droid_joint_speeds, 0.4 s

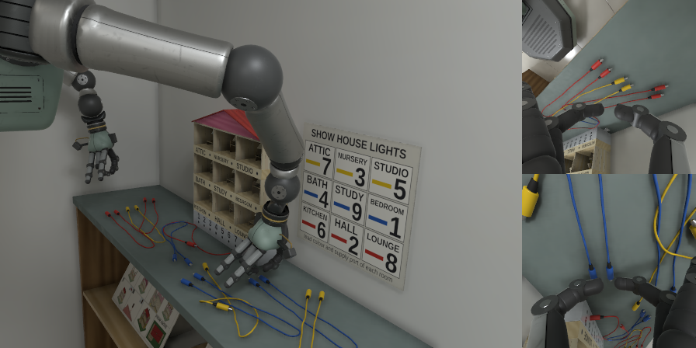R joints 80 37 -117 83 -48 8 -48, 527 -199 41, -5 25 -97, -100 -8 3, 13, tips 0 -16 128, 23 103 129, 0 14 131, -23 103 129. L joints 62 99 -94 117 -46 -3 -27, 346 473 131, 19 -17 -97, 65 76 -1, 12, tips 0 16 129, 23 -101 130, 0 -14 130, -23 -102 129. Torso joints 873. Base. Camera -3 -1067 542, 50 83 -25, 86 -51 4

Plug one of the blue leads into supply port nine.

[-0.15, -0.08, -0.02, -0.19, 0.11, 0.00, -0.06, 0.90, 0.000, 0.000, 0.000, 0.000, 0.000, 0.000, 0.000, 0.000, 0.000, 0.000, 0.000, 0.000, 0.00, 0.00, 0.00, 0.00, 0.00, 0.00, 0.00, 0.90, 0.000, 0.000, 0.000, 0.000, 0.000, 0.000, 0.000, 0.000, 0.000, 0.000, 0.000, 0.000, 0.000, 0.000, 0.000, 0.000]
